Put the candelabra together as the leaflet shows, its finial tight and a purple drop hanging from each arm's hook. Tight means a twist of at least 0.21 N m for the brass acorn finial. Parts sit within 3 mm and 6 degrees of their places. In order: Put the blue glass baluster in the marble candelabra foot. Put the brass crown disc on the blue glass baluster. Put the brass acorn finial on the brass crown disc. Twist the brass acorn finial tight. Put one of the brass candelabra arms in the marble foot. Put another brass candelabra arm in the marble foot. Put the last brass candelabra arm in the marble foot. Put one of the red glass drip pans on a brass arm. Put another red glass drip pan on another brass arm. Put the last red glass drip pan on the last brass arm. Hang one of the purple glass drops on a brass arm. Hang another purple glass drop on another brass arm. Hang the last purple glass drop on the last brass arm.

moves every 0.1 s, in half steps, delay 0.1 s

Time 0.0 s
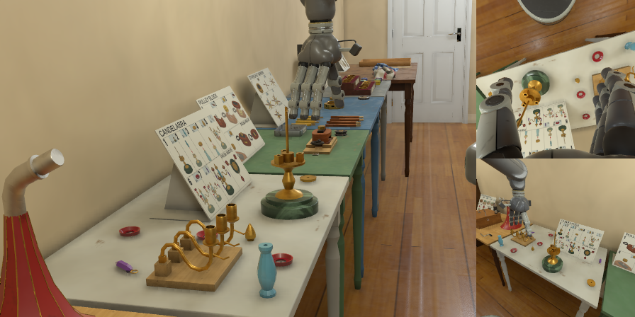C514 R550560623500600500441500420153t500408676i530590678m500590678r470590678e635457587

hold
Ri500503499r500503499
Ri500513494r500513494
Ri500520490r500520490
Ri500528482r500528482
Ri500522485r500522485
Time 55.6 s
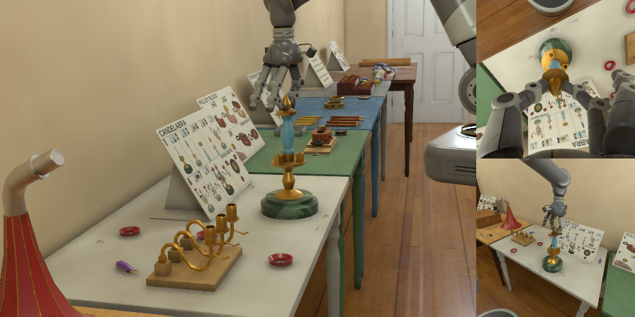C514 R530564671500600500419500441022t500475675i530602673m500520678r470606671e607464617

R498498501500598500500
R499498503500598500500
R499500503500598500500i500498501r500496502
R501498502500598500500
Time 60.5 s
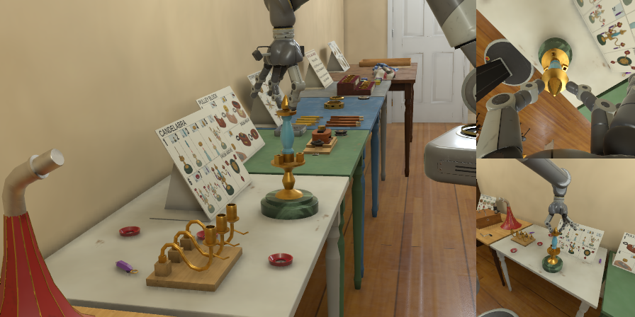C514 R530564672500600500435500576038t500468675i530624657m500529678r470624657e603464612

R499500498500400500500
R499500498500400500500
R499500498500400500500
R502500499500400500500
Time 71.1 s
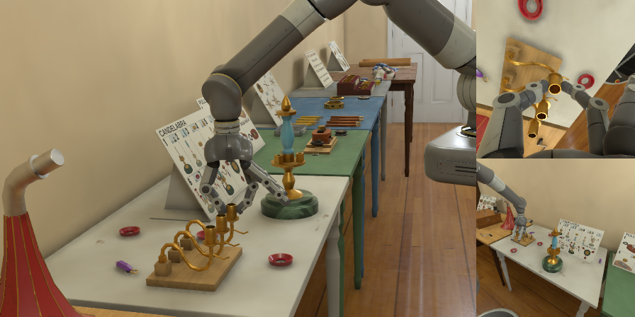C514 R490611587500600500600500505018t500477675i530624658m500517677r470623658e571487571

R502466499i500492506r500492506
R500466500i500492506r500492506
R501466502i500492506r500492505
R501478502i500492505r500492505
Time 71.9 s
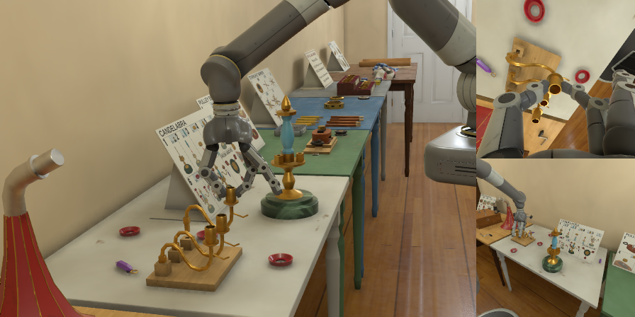C514 R490601587500600500600500505016t500478675i530606671m500517677r470603672e574483571

R514486508
R531476517
R564472535r500497501
R593472553
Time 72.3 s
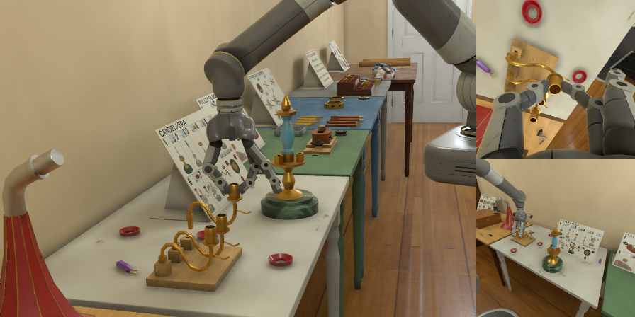C514 R495598590500600500600500505016t500478675i530601675m500517677r470596676e581477573

R608474563500502500500
R612476570502504499500
R611474572
R608472576501502497500
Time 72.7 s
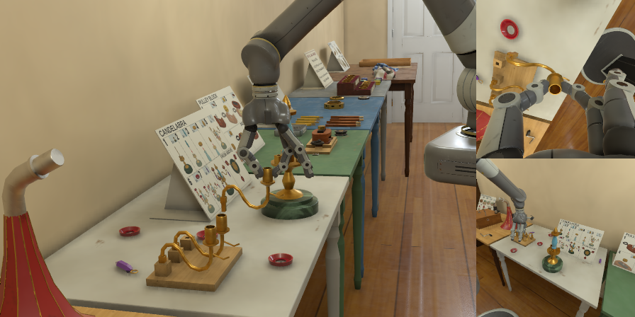C514 R519593604499600500600501503016t500478675i530601674m500517677r470594676e598464580

R606470580
R603466582502502496500
R597462585503504498500
R593458589
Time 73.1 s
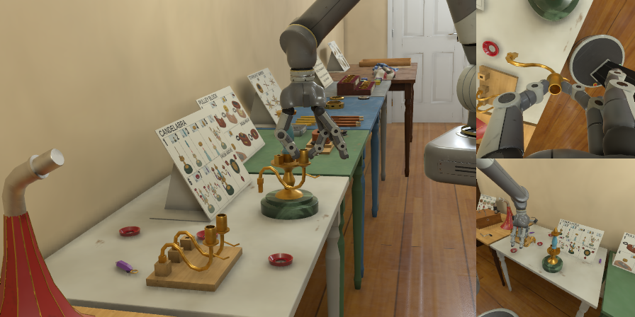C514 R542586621500600501600500502016t500478675i530601674m500517677r470594676e617457589

R589452594501502497500
R579448597501504497500
R564444599502504496500
R550442598
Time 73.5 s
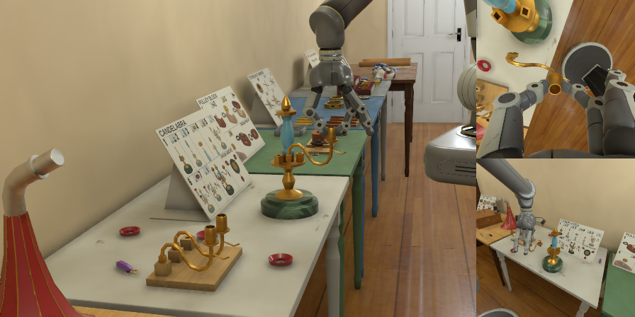C514 R561575642500600501600500500016t500478675i530601674m500517677r470594676e632454595

R530452584
R514470564
R504500535
R498524513502502499500
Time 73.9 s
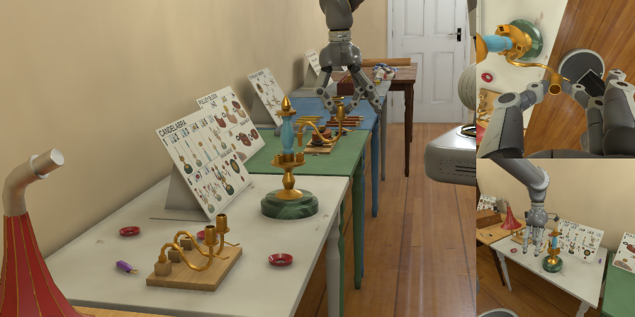C514 R567567657501600501600499499016t500478675i530601674m500517677r470594676e632454596

R499524503
R501512502
hold
hold
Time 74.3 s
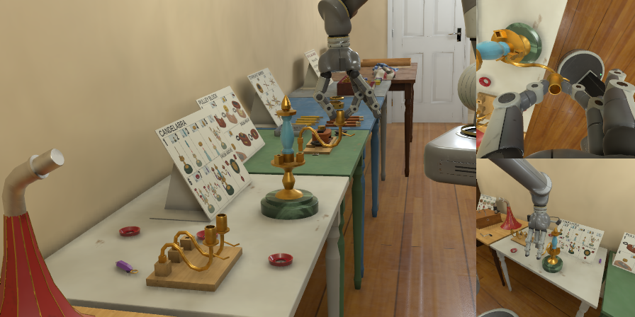C514 R567571659501600502600499499016t500478675i530601674m500517677r470594676e627455596

hold
R499502498
R499506498
R499508498
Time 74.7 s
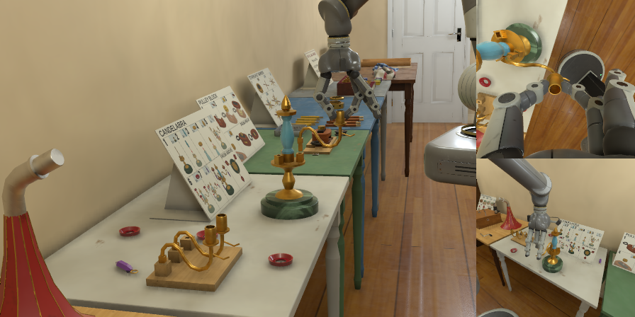C514 R567572658501600502600499499016t500478675i530601674m500517677r470594676e627455596

R500508500
R500508500
R500506500
R500504500
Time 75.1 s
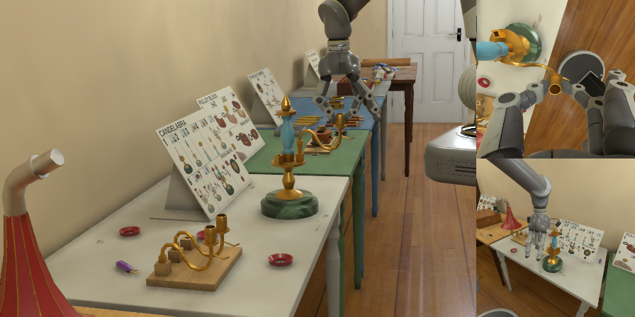C514 R567574658501600502600499499016t500478675i530601674m500517677r470594676e626455596

hold
hold
hold
R500512500
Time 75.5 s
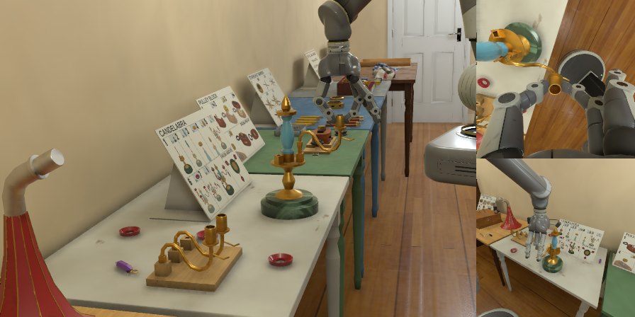C514 R567574658501600502600499499016t500478675i530601674m500517677r470594676e625455596

R500524500
R500522500499500503500
R502514499500500504500
R506508499503500505500
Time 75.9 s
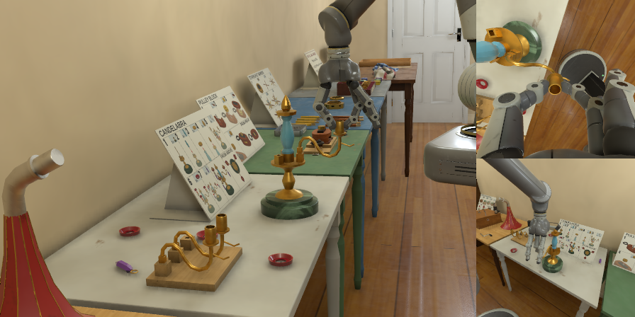C514 R567579658500600502600500499016t500478675i530601674m500517677r470594676e623456596

R505506497503500505500
hold
R500500500501500502500
hold
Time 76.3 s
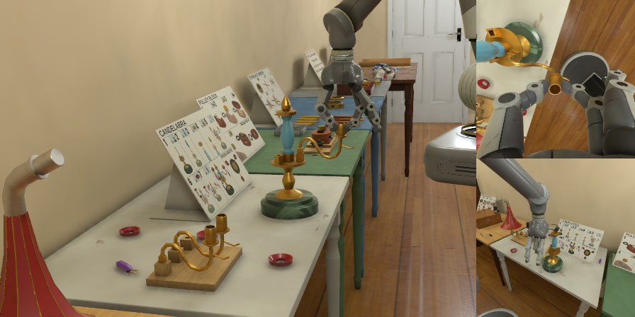C514 R567580658497600503600503499016t500479675i530601674m500517677r470594676e625455596

hold
Rt500523490i500505497m500467484
R500498500t500508497i500502499m500488496
Rt500499500i500500501m500501500
R500496500t500498500i500499500m500502500
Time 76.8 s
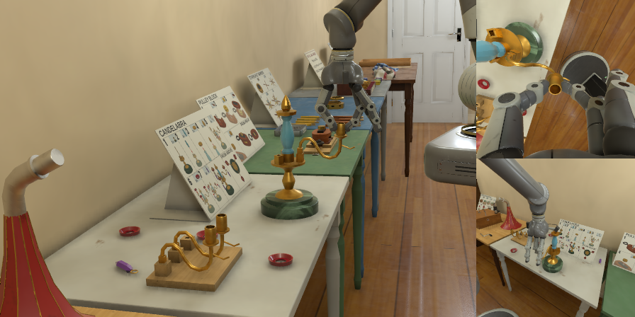C514 R567580658497600503600503499018t500478675i530602674m500519677r470594676e625455596

Rt500497500m500502500
Rt500496500m500503500
Rt500491500i500512492m500509500r500514493
Rt500494500i500516489r500517491
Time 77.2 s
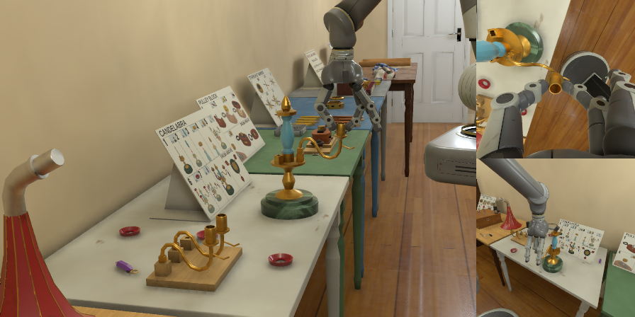C514 R567579658497600503600503499027t500473675i530603673m500523678r470596675e625455596

Ri500516489r500517490
R502490499i500514490r500516489
R501466497500498500500t500499501i500509492r500514490
R498446485500488500500i500506495r500511492
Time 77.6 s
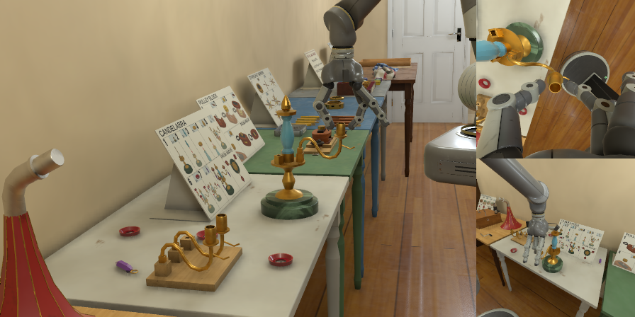C514 R567578658497600503600503499037t500469675i530620661m500529678r470616664e626455596

R488442456500468500500r500506495
R481452435500448500500i500502498
R477470428499428498500
R478484430499418498500r500502498
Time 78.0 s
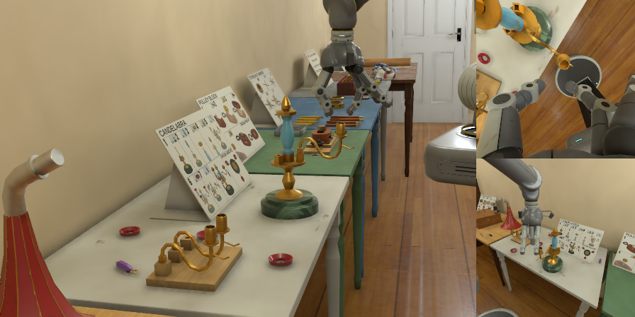C514 R564566645496600503593503537038t500468676i530624657m500529678r470622659e642454596

R477490432497414499500r500503497e519500510
R479494436497414499500
R479498436499414498500
R479500436499414498500
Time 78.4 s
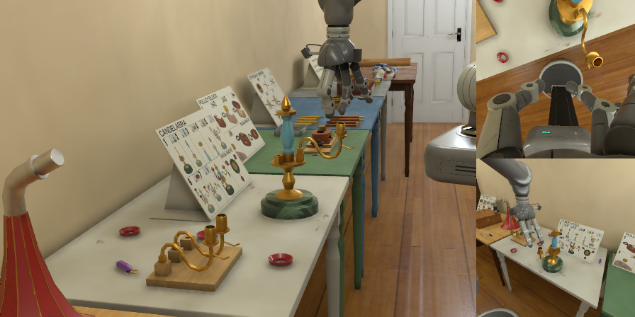C514 R559564632496600500557502582038t500468676i530624657m500529678r470622659e645454598

R481502435499414498500
R481502435497414499500
R478504434498414501500
R478504434500414500500
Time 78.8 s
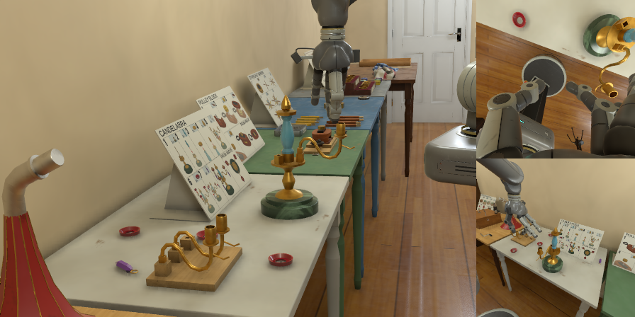C514 R554565616498600498484502599038t500468676i530624657m500529678r470622659e643454597

R480506433500414500500
R478506434500416500500
R478508434499416498500
R478508434499414498500
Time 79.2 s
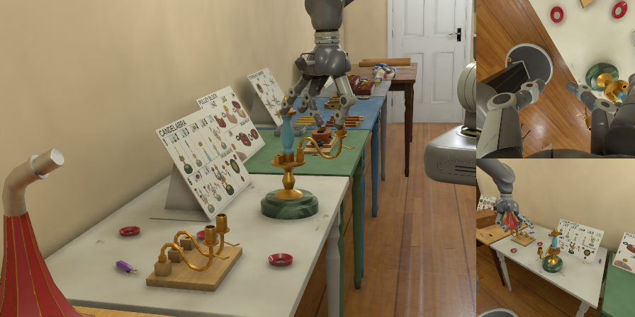C514 R549566601501600498427502568038t500468676i530624657m500529678r470622659e637454594

R478510434498414501500
R480510433498414501500
R481510435498414501500
R478512434498414501500
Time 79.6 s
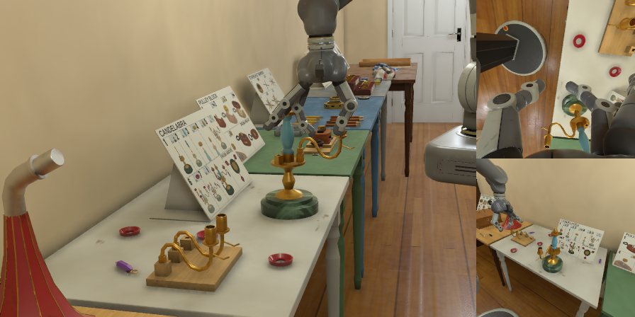C514 R545568588502600498401502515038t500468676i530624657m500529678r470622659e633454590

R478512434500414500500
R480514433501416502500
R481514435499416503500e477506467
R481514435498414501500
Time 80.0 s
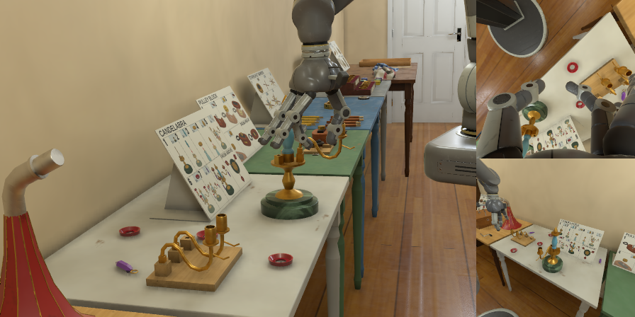C514 R540571573502600500413502451038t500468676i530624657m500529678r470622659e626455585

R479514431498410501500
R478516434498414501500
R480516438498416501500
R481518439498414501500
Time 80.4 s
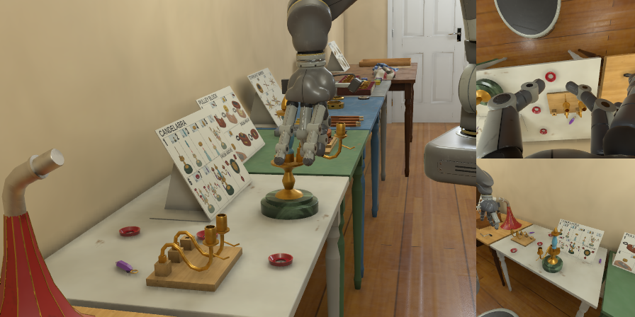C514 R536575558502600501463501407038t500468676i530624657m500529678r470622659e620457577

R480518438498414501500
R481518435498414501500
R482518437498414501500
R481520439498414501500e472516472
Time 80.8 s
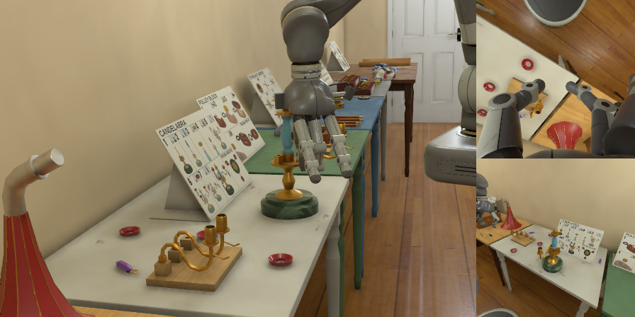C514 R531579542501600501537501407038t500468676i530624657m500529678r470622659e611460570

R481522439498414501500e472518472
R481526435498416501500e467520475
R477532428498418501500e459524473
R477536428498430501500e457528469
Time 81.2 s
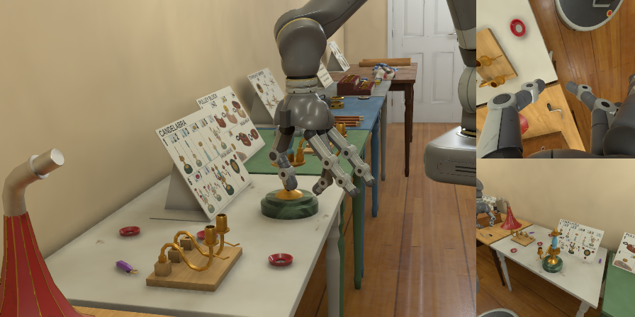C514 R526585527500600501586500449038t500468676i530624657m500529678r470622659e602466563

R482540441498454501500e463528473
R490534462498476501500e475522480
R497518483e490510490
hold
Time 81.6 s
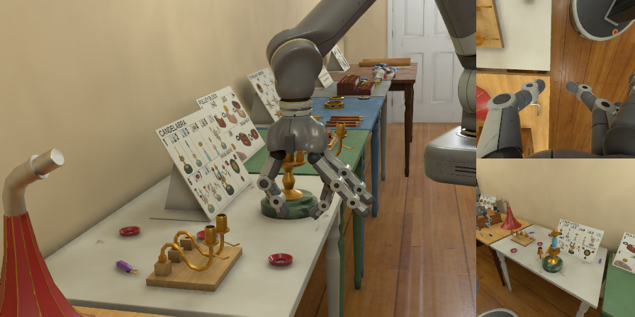C514 R523592518500600501596500471038t500468676i530624657m500529678r470622659e597470559

R501498502
hold
hold
hold
B506500500
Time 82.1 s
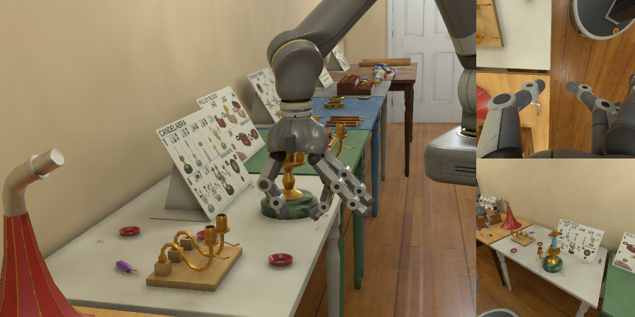C514 R523592518500600500596500470038t500468676i530624657m500529678r470622659e596470559

B517500500
B530500501
B542500501
B551500501
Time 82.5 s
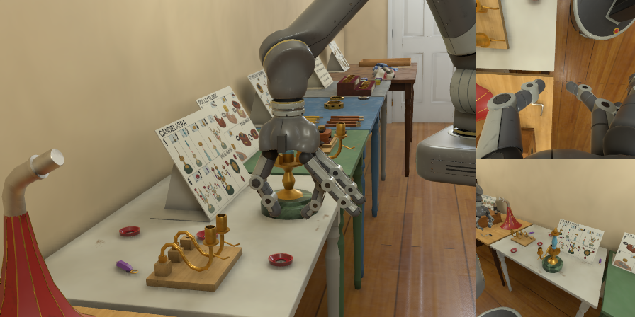C514 R516592523500600500596500470038t500468676i530624657m500529678r470622659e587470566

B557500501
B560500501
B559500501
B554500501
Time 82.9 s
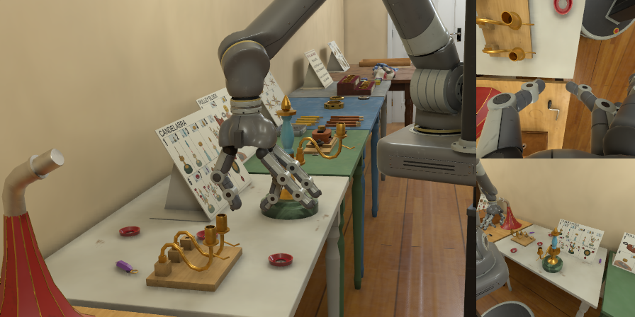C514 R498592537500600500596500471038t500468676i530624657m500529678r470622659e571470577

B547500501
B537500501
B524500501
B510500500
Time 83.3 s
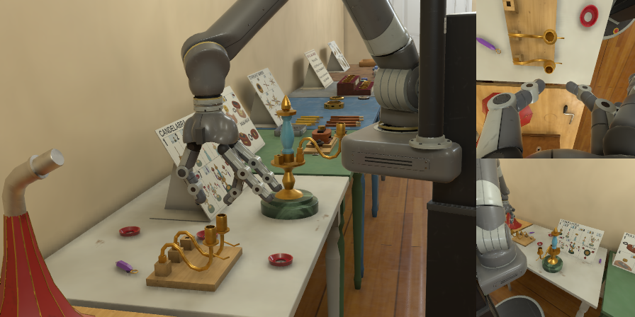C514 R480592550500600500596500471038t500468676i530624657m500529678r470622659e552470591

hold
hold
hold
hold
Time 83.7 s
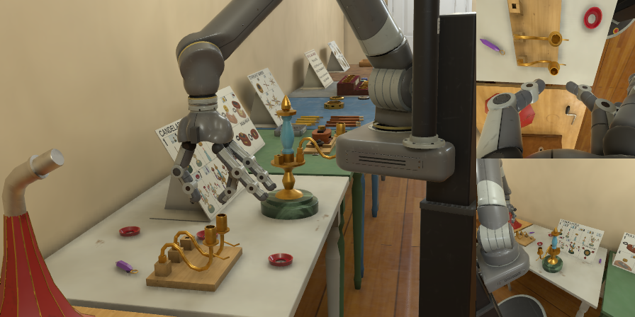C514 R480592550500600500596500471038t500468676i530624657m500529678r470622659e552470591

hold
hold
R499520503
R498542504
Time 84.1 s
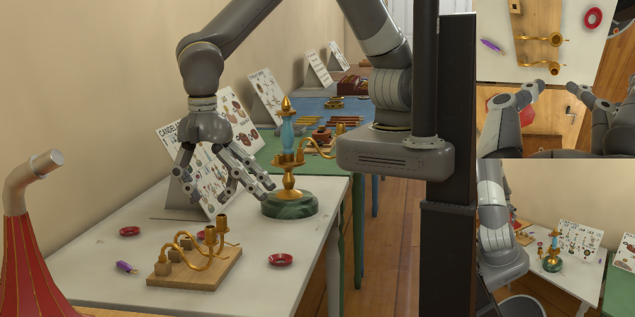C514 R479592550500600500596500471038t500468676i530624657m500529678r470622659e552470591

R498546504
R498538501
R501522502
hold
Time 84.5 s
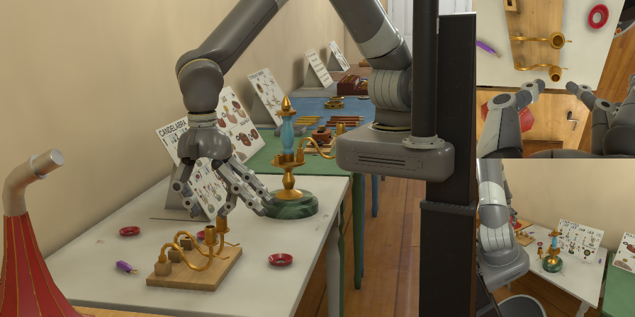C514 R479601551500600500596500471038t500468676i530624657m500529678r470622659e548473589

hold
hold
hold
R500526500
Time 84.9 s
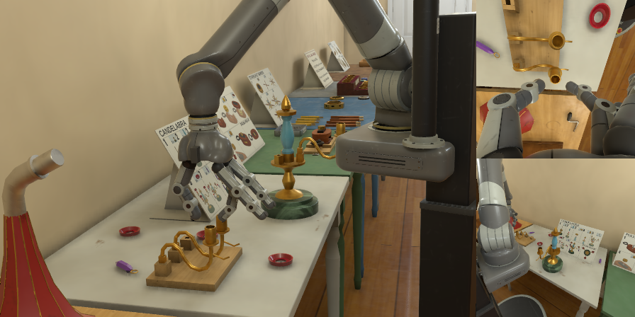C514 R479602551500600500596500471038t500468676i530624657m500529678r470622659e548474589

R501550502
R500546500
R500528500t500505500m500497501r500503497
R501512502m500496501
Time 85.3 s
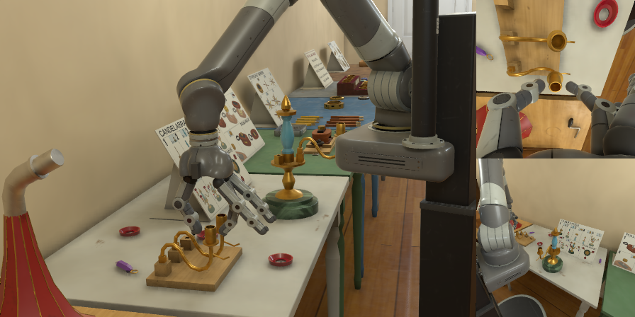C514 R479611551500600501596500471037t500469676i530624657m500529678r470622659e544477587

Rt500506500m500496500
R500502500t500506500m500494500r500503497
Rt500505500m500494500
Rt500505500
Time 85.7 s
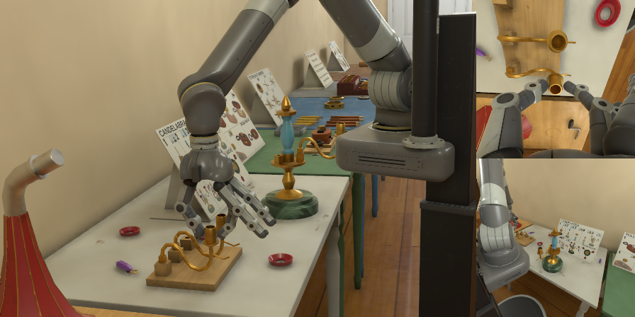C514 R479612551500600500596500471024t500476676i530624657m500523678r470621660e544477587

Rt500501500m500494500
Rm500494500
Rt500512496i500498502m500482493r500502498
Rt500524490i500495504m500467483r500499501
R500498500t500533483i500493506m500455472r500495504
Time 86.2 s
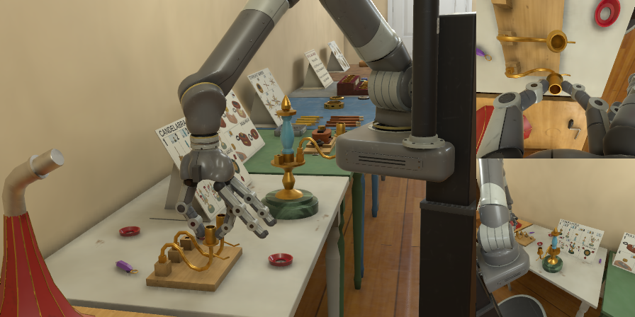C514 R479612551500600500596500471018t500477676i530623658m500518678r470620661e544477587

R500486500t500532484i500492506m500456473r500493506
R500474500t500533484i500492506m500456473r500492506e513490502
R500468500t500532484i500492506m500455473r500493505e515488503
R500468500t500527488i500492505m500461479r500494504e515488505
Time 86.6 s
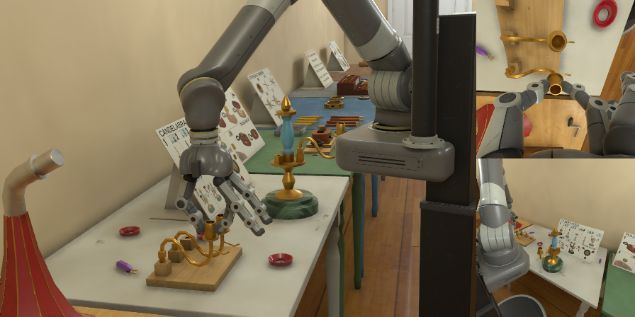C514 R479607551500600500596500471017t500479675i530613665m500518678r470610669e546476588

R500466500t500526489i500492505m500463480e514488508
R500466500t500529486i500492505m500459476e514488508
R500478500t500532485i500492505m500455473e507492505
Rt500532484i500492504e503498501
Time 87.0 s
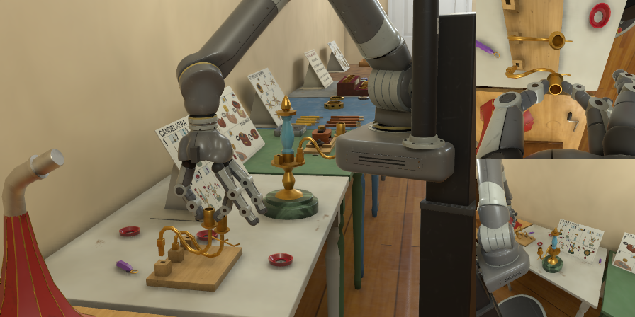C514 R479601551500600500596500471017t500478676i530604671m500518678r470604673e548473589

R501500502i500492504
Ri500493504
hold
hold
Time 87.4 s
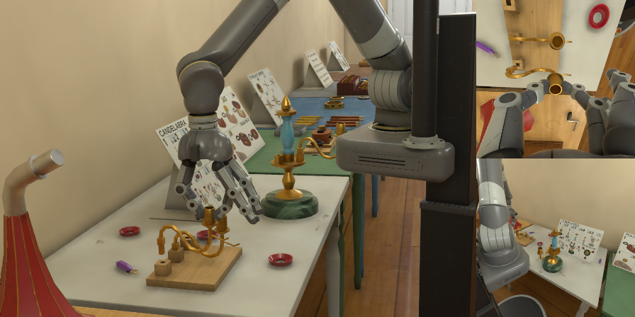C514 R479601551500600500596500471017t500479675i530596676m500518678r470604673e548473589

R494470506500506500500
R487444517500516500500
R478438547498536501500
R474446577500558500500
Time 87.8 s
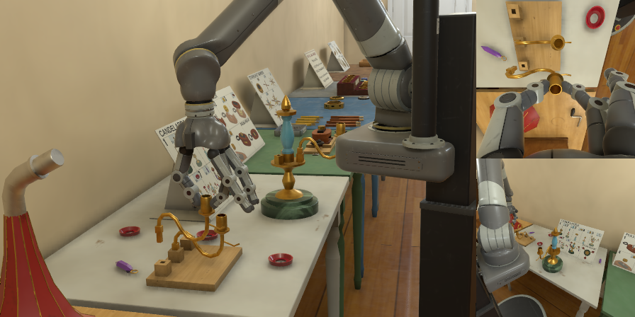C514 R476592556500600500590500457017t500479675i530595677m500518678r470604673e551470593

R482454602499574498500
R497460617499582498500e532472532
R513462624500584500500
R522464621500582500500
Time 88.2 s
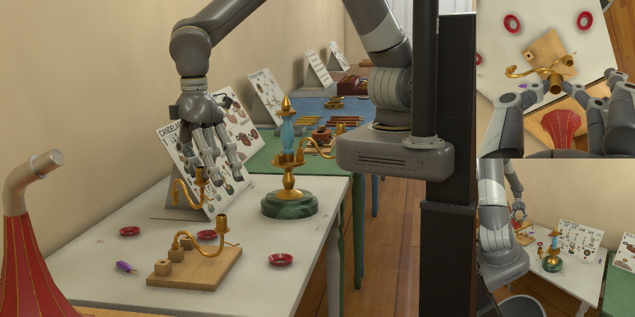C514 R475584577500600498557499418017t500479675i530595677m500518678r470604673e556466599

R528466622501582497500
R535466623501580497500
R540466620502578499500
R544466618502578499500
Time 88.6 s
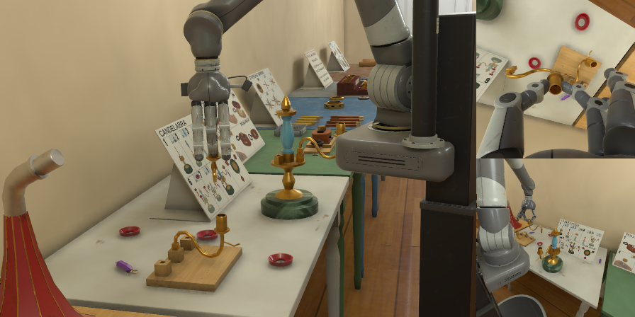C514 R483575607499600497489497401017t500479675i530595677m500518678r470604673e570458612

R547468616500580500500
R550470616500578500500
R553470613501570497500
R551474607501560497500
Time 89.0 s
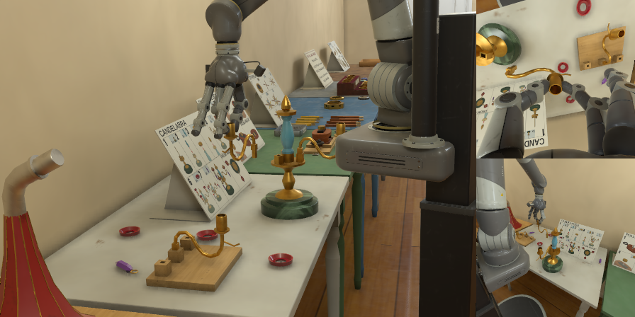C514 R494569633497600497435496424017t500479675i530595677m500518678r470604673e583454622

R541484585502536499500
R532496560502514499500
R516512532
R505526509
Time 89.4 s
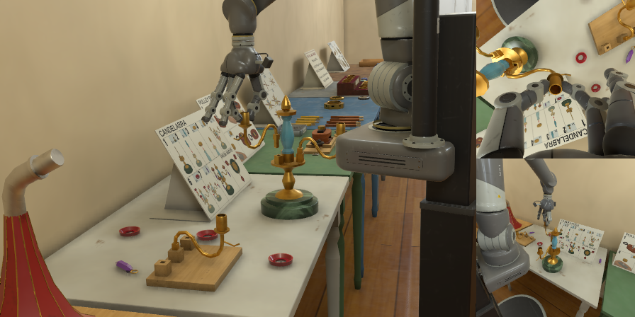C514 R501568647497600497423495437017t500479675i530595677m500518678r470604673e588454625

R498524501
R500512500502500499500
hold
hold
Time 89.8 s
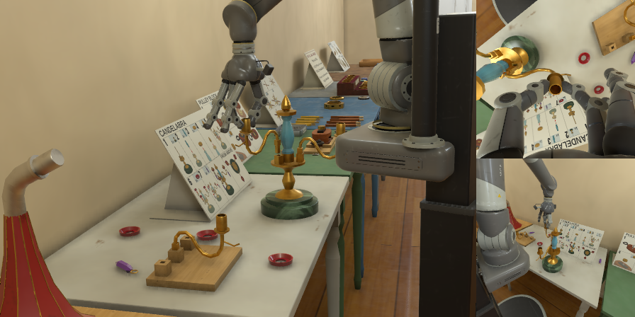C514 R501572647497600498423496437017t500479675i530595677m500518678r470604673e586454625

hold
R500502500
R500506500502500499500
R500508500
